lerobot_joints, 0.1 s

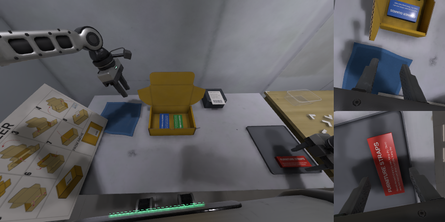R joints 90 109 -122 95 -93 58 -99, 205 -585 61, 0 0 -100, -100 8 0, 67. L joints 99 36 -105 82 110 -72 -52, 513 140 224, -1 -26 -97, -100 7 0, 38. Torso joints 446. Base. Head -5 50. Camera 116 -7 546, 63 -6 -77, -9 -100 0
{"right_j1.pos": 90.4, "right_j2.pos": 108.7, "right_j3.pos": -122.0, "right_j4.pos": 94.7, "right_j5.pos": -92.9, "right_j6.pos": 58.3, "right_j7.pos": -98.9, "right_grip.pos": 61, "left_j1.pos": 99.1, "left_j2.pos": 35.8, "left_j3.pos": -105.1, "left_j4.pos": 82.4, "left_j5.pos": 110.2, "left_j6.pos": -71.7, "left_j7.pos": -51.7, "left_grip.pos": 35, "t1.pos": 446.0, "forward.pos": 0.0, "left.pos": 0.0, "turn_left.pos": 0.0, "pan.pos": -5.3, "tilt.pos": 50.4}

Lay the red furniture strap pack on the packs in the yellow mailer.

{"right_j1.pos": 90.1, "right_j2.pos": 107.6, "right_j3.pos": -123.4, "right_j4.pos": 93.8, "right_j5.pos": -92.5, "right_j6.pos": 56.6, "right_j7.pos": -99.1, "right_grip.pos": 61, "left_j1.pos": 99.1, "left_j2.pos": 35.7, "left_j3.pos": -105.1, "left_j4.pos": 82.4, "left_j5.pos": 110.2, "left_j6.pos": -71.7, "left_j7.pos": -51.8, "left_grip.pos": 35, "t1.pos": 445.9, "forward.pos": 0.0, "left.pos": 0.0, "turn_left.pos": 0.0, "pan.pos": -5.2, "tilt.pos": 50.3}
